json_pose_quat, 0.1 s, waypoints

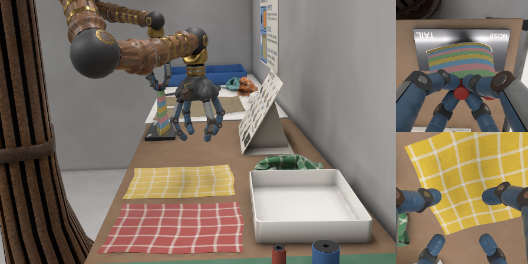R 420 -330 159, 0 0 -100, -17 99 0, 85, tips 0 -52 179, 51 0 179, 0 52 179, -52 0 179. L 454 316 212, 0 0 -100, -44 90 0, 13, tips 0 15 179, 16 -1 178, -1 -18 179, -17 0 178. Base. Camera 3 -1629 522, 29 92 -26, 95 -31 -4
{"right": {"position": [0.420, -0.330, 0.159], "rotation": [0.002, -0.086, 0.996, -0.002], "gripper": 0.085, "thumb": [0.000, -0.052, 0.179], "index": [0.051, 0.000, 0.179], "middle": [0.000, 0.052, 0.179], "ring": [-0.052, 0.000, 0.179]}, "left": {"position": [0.454, 0.316, 0.212], "rotation": [0.000, -0.224, 0.975, -0.001], "gripper": 0.013, "thumb": [0.000, 0.015, 0.179], "index": [0.016, -0.001, 0.178], "middle": [-0.001, -0.018, 0.179], "ring": [-0.017, 0.000, 0.178]}, "base": [0.000, 0.000, 0.000]}

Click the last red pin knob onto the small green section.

{"right": {"position": [0.420, -0.331, 0.159], "rotation": [0.003, -0.090, 0.996, -0.003], "index": [0.052, 0.000, 0.179], "ring": [-0.052, 0.001, 0.179]}, "left": {"position": [0.454, 0.316, 0.214], "rotation": [-0.001, -0.224, 0.975, -0.001], "gripper": 0.000, "thumb": [0.000, -0.009, 0.163], "index": [-0.015, 0.000, 0.155], "middle": [0.001, 0.017, 0.154], "ring": [0.015, 0.000, 0.156]}}
